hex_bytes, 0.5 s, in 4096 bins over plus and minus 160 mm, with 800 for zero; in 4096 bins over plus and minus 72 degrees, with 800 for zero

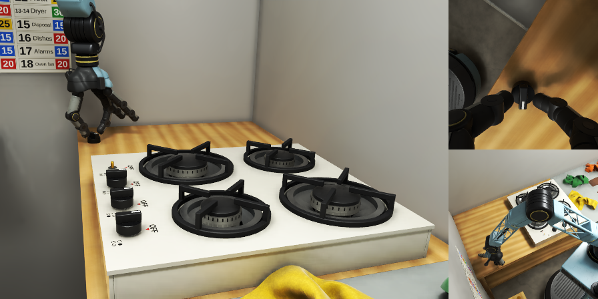R -359 324 1195, 3 100 4, 65 -5 76, 25, tips 0 -25 176, 30 121 160, 0 23 178, -30 125 157. Camera 365, 1 30 95, 100 -4 0

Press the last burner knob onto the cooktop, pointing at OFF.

7F8803834800800800FFF8008528008008008008007D97F8800800800
